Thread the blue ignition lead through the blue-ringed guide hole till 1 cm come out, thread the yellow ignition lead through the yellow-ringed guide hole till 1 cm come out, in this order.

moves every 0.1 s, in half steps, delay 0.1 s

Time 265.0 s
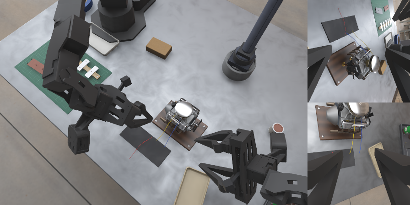C564 R496622297559580494563449441039 L524623278431556546476422558066

L502468498
hold
hold
hold
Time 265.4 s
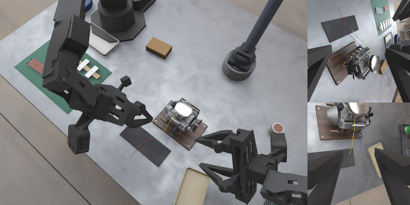C564 R496622297559580494563449441039 L524623278431556546476422558066

hold
hold
hold
hold
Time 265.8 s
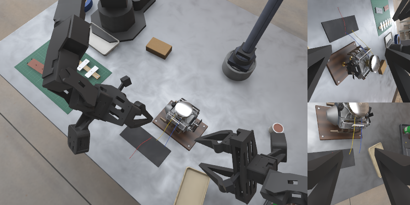C564 R496622297559580494563449441039 L524623278431556546476422558066

done
